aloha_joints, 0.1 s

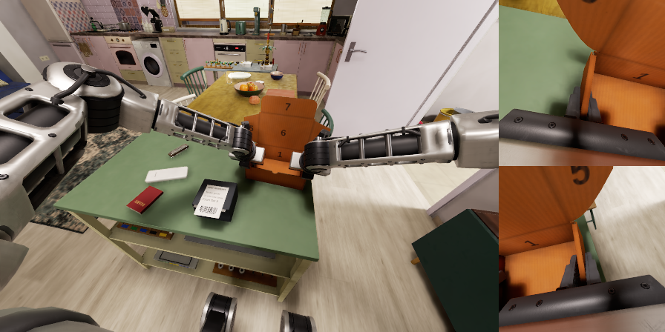R joints 98 20 -124 94 51 -56 100, 568 -93 33, 63 -5 -78, -8 -100 -1, 13. L joints 97 22 -124 87 57 -45 82, 588 97 18, 58 -6 -81, -10 -100 1, 8. Torso joints 210. Base. Camera 118 15 436, 72 14 -68, 19 -98 0
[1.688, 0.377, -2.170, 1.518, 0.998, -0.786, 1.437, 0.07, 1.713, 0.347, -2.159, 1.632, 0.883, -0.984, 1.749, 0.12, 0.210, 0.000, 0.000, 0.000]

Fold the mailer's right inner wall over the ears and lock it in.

[1.651, 0.377, -2.184, 1.506, 0.936, -0.765, 1.475, 0.08, 1.700, 0.323, -2.167, 1.597, 0.892, -0.997, 1.735, 0.00, 0.208, 0.000, 0.000, 0.000]
